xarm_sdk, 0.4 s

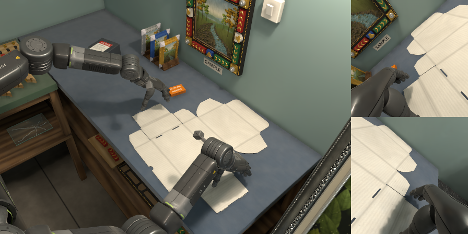R 657 -208 40, -10 0 -100, 99 -6 -10, 96, tips 15 -12 123, 21 106 124, 4 106 125, -13 107 122, -28 104 102. L 665 212 75, -10 0 -99, -99 7 10, 96, tips 15 12 123, 21 -106 124, 4 -106 125, -13 -107 122, -28 -104 102. Base. Camera 131 -576 928, 45 55 -70, 78 -63 0
right.set_servo_cartesian([657.0, -208.1, 39.7, -174.4, 0.2, 86.7])
right.set_gripper_position(850)
right.move_thumb(15.0, -12.1, 123.1)
right.move_index(21.1, 105.7, 124.2)
right.move_middle(4.0, 106.4, 125.3)
right.move_ring(-12.5, 106.7, 121.6)
right.move_little(-28.2, 104.4, 102.2)
left.set_servo_cartesian([665.2, 211.7, 75.3, 174.2, -0.4, -93.8])
left.set_gripper_position(850)
left.move_thumb(15.1, 12.0, 123.1)
left.move_index(21.1, -105.7, 124.2)
left.move_middle(4.0, -106.2, 125.3)
left.move_ring(-12.5, -106.9, 121.5)
left.move_little(-28.1, -104.4, 102.2)
base.move(0.0, 0.0, 0.0)

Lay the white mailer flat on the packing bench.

right.set_servo_cartesian([657.2, -207.7, 22.1, -174.4, 0.2, 86.7])
right.move_thumb(14.9, -12.0, 123.1)
right.move_index(21.1, 105.6, 124.3)
right.move_middle(3.9, 106.3, 125.3)
right.move_ring(-12.6, 106.7, 121.6)
right.move_little(-28.2, 104.3, 102.2)
left.set_servo_cartesian([683.2, 201.6, 23.9, 174.0, 0.0, -94.1])
base.move(-0.1, 0.1, 0.0)
